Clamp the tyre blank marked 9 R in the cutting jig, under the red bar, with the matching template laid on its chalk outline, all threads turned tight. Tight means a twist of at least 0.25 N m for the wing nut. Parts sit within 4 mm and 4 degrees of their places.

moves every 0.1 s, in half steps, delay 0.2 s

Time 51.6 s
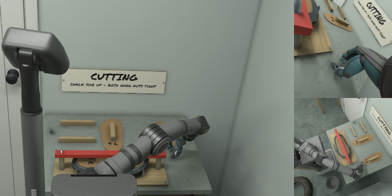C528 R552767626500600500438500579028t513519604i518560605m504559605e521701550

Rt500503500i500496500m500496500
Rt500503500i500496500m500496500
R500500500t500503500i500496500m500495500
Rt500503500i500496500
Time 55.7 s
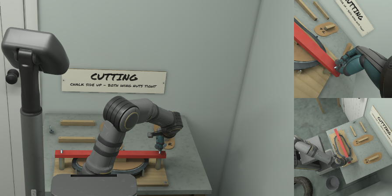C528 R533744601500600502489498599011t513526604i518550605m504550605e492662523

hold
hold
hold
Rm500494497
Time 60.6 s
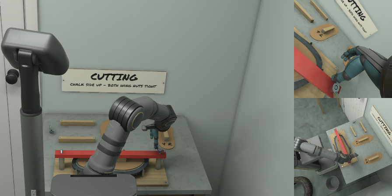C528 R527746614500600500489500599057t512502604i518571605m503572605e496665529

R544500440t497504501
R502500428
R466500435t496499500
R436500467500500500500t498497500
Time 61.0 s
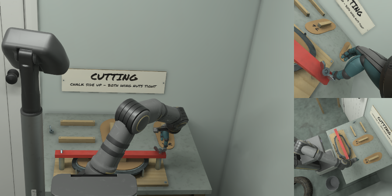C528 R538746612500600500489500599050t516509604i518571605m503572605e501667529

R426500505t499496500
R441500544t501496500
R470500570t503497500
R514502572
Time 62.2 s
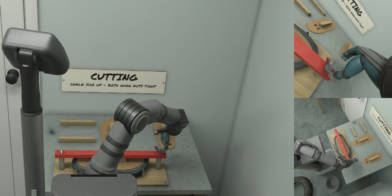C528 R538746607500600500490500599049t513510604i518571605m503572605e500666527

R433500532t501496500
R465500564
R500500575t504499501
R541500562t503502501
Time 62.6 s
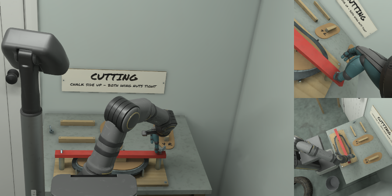C528 R526746607500600500489500599054t509505604i518571605m503572605e493663524

R565500534t502504501
R572500489t500506500
R560500453
R523500431t497503500
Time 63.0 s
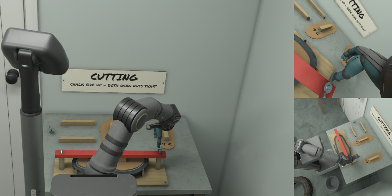C528 R533746616500600500489500599055t516504605i518571605m503572605e499667531

R486500428t496500500
R450500453t497498500
R432502484t499496499
R436502517t501495499
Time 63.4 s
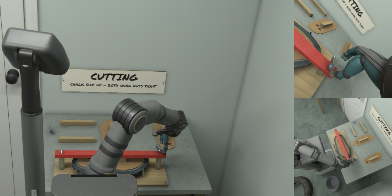C528 R537746606500600500489500599048t513511605i518571605m503572605e499665526

R454500536t502496500
R479500544t504498500
R495500544
R507500539t505504501
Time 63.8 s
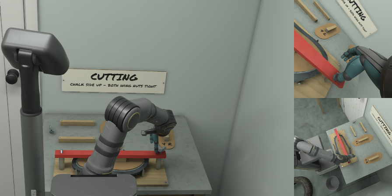C528 R527747607500600500489500599057t509503604i518571605m503572605e493663524

R514500535t504506501
R516500531t502508500
R519500529t500512500
R518500524t497515500
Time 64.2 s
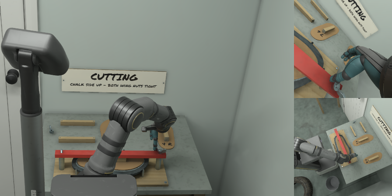C528 R527747613500600500489500599062t516497604i518571605m503572605e496665528

R516500523t494517500
R513498518t493519500
Rt490521500
Rt488523499
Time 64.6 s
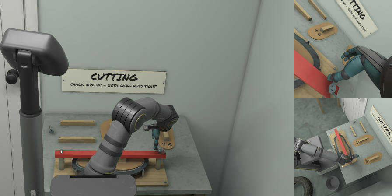C528 R529747615499600499489500599063t522496604i518571605m503572605e498666530

Rt487525499
Rt486527498
Rt485528497
Rt486529497
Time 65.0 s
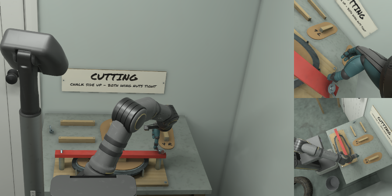C528 R530747615499600500490500599062t522497604i518571605m503572605e499667530

Rt485530496
Rt484531496
Rt484531495
Rt483532494
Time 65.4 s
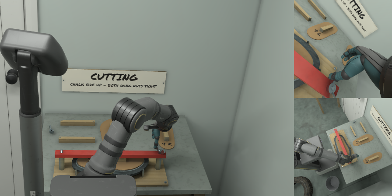C528 R529747615499600500490500600059t520500604i518571605m503572605e499667530

Rt482534493
R509498514t482534493
R506498510t483534492
R502498506t484534492
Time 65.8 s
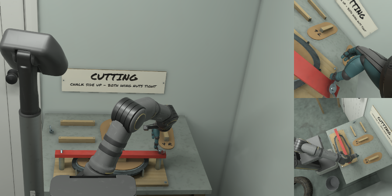C528 R529747615499600499490501600057t517502604i518571605m503572605e498666530

R497498503t485534492
R493490498t487533492
R490480498t489532492
R494464500
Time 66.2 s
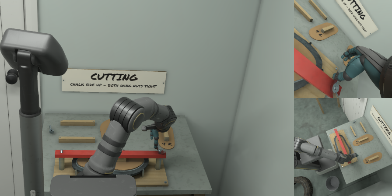C528 R528747614499600499491501600053t511506604i518571605m503572605e497666529

R496454498t499501500
R497452497t506478506
R499460498t508474507
R500478500t509479504
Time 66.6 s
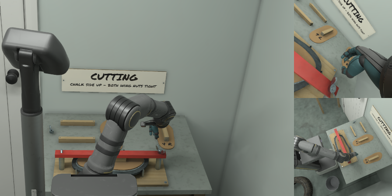C528 R526740613500600500490500599027t502532599i518571605m503572605e494664527

hold
hold
R500500500t502498500
hold
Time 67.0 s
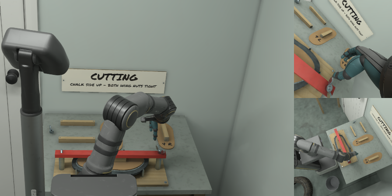C528 R526736613500600500489500599051t511508604i518571605m503572605e492663526

B500501500
B501507500
B502519500
B504533501
B505545501
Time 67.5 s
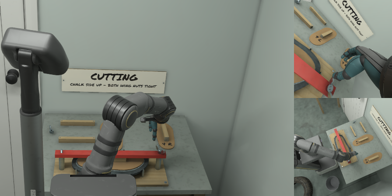C528 R525737613500600500489500599052t513507604i518571605m503572605e491663526

B507554501
B507561500
B508564501
B507564501
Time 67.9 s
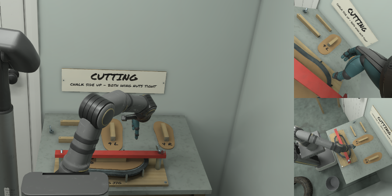C528 R504736613500600500489500599052t513507604i518571605m503572605e474663526

B507561501
B506554500
B506545500
B504533501
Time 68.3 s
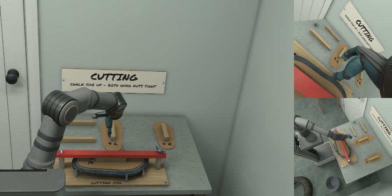C528 R480736614500600500489500599052t513507604i518571605m503572605e447663526

B502520501
hold
hold
hold
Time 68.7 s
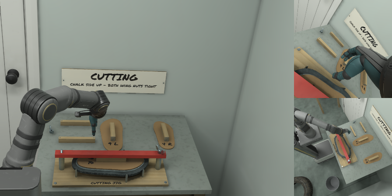C528 R465736614500600500489500599052t513507604i518571605m503572605e432663527

hold
hold
hold
hold
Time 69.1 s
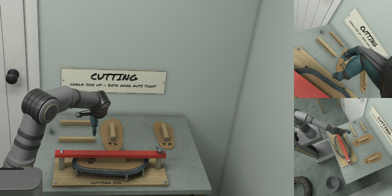C528 R465736614500600500489500599052t513507604i518571605m503572605e432663527

R488498510500506500500t500505500i500495500m500496500
R475498523500514500500i500494500m500490500
R452500543500528500500t500505500m500495500
R435508557500542500500t500504500i500495500m500495500
R420516570500554500500t500504500i500496500m500497500
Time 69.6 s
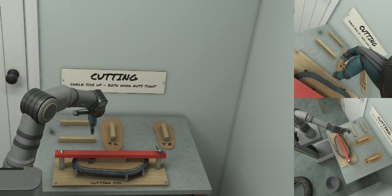C528 R463736617500600500494500600044t513511604i518567605m503566605e431662527

R414524575500562500500t500504500
R409530579500566500500m500499500
R411536580500568500500t501512498i499492499m500496499
R409542581502568499500t500501500i499500500m500499500
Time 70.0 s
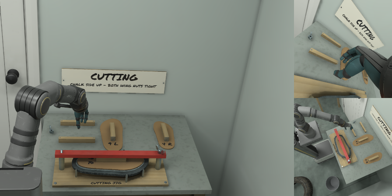C528 R448740629500600499527501596035t513515604i518563605m503563605e425663532

R409548581502570499500t500509498i500494499m500496499
R408554583503568497500t499496501i500503501m500501501
R408560583500564497500
R415564576500554497500
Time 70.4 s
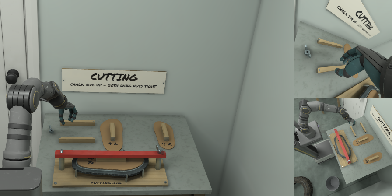C528 R432748643499600499565501576025t513521604i518559605m503560605e414669547

R425562566502542499500m500501500
R445550546503526500500
R465534530501514502500
R486516514
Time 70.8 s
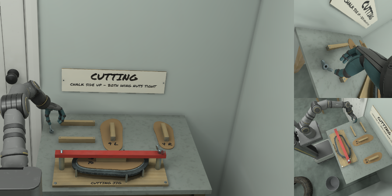C528 R416759657501600499586500551032t512517605i517562606m503562605e402688564

R495506507
hold
hold
hold
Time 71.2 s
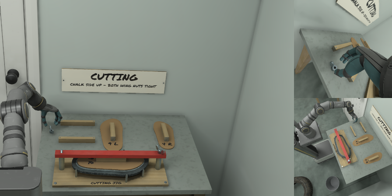C528 R413762659500600499588500548032t512517605i517562606m503562605e400696569

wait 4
R503500500
hold
hold
R502498499
hold
hold
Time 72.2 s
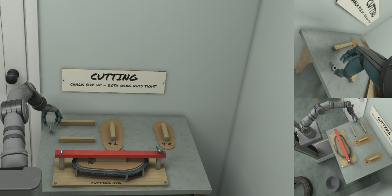C528 R413762659500600500588500548032t512517605i517562606m503562605e400696569

R502506499
R502512499
R503524497500502500500
R504530499t500504500i500496500m500497500
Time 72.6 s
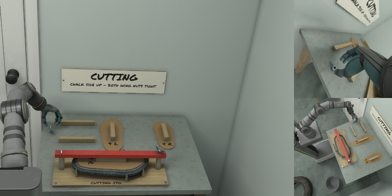C528 R413763659500600500588500548032t512517605i517562606m503562605e400696569

R504534499t500506500i500494500m500495500
R502534499i500494500m500495500
R502526499t500505500i500494500m500495500
R500518500t500505500i500494500m500495500
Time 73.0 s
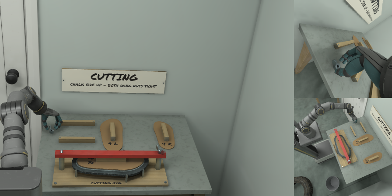C528 R414768659500600500588500547025t512521605i517558606m503559605e400698570

Ri500494500m500495500
R500504500t500505500i500493500m500495500
Rt500500499i500498500m500495500
Ri500499499m500495500
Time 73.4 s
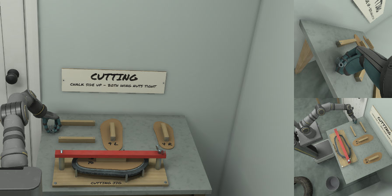C528 R414771659500600500588500547015t512525605i518552606m503553605e399699570

Rt501505499i500494498m500499499
Rt501511498i500491498m500499499
Rt501515497i500490498
Rm500498499
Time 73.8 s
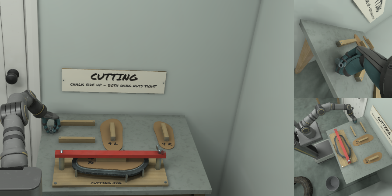C528 R414772659500600500588500547013t513524605i518550606m503550605e399699570

Rt501512497i499492497m500497499
Rt502511497m500496498
hold
hold
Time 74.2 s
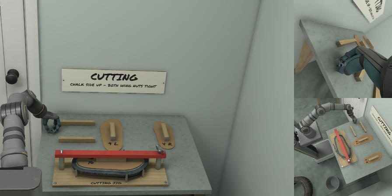C528 R414771659500600500588500547011t512526605i518549606m503551605e399699570

hold
R502494499t503512496i499491497
R503484497t503513496
R507464486503504500500
R511446473502510499500t502513496
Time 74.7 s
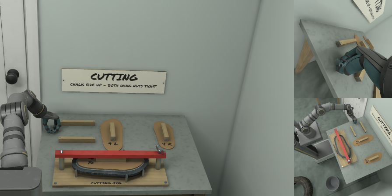C528 R414771659500600500588500547011t512526605i518549606m503551605e399699570

R517428449500518500500
R525422427498528501500
R534424404498538501500t502514495i499489496
R538430390500546500500t502515495m501496498
